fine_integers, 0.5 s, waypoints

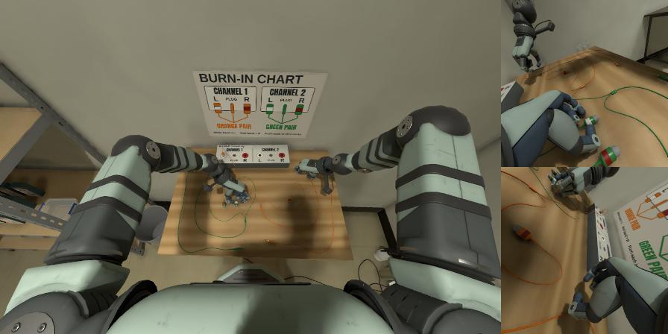R 525 -223 37, 12 -8 -99, 54 84 0, 13, tips 14 21 91, 14 57 92, 5 37 62, -9 34 56. L 415 51 4, -50 0 -87, -6 100 4, 12, tips 14 -22 90, 14 -57 92, 5 -37 62, -8 -34 55. Base. Head 0 57. Camera 126 -1 724, 54 0 -84, 0 -100 0
52535,-22276,3657,8419,28863,-648,1327,1404,2115,9079,1424,5747,9173,539,3657,6235,-860,3410,5562,41509,5142,355,948,-26178,-299,1236,1403,-2193,9030,1432,-5706,9164,529,-3671,6233,-831,-3388,5545,0,0,0,-11,9978

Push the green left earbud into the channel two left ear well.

52519,-22250,3675,8418,28862,-646,1298,1396,2137,9077,1424,5730,9166,536,3656,6199,-861,3404,5530,41489,5215,-506,873,-26180,-321,1257,1408,-2181,9033,1391,-5739,9187,524,-3676,6175,-833,-3387,5555,-21,20,1,-13,9978
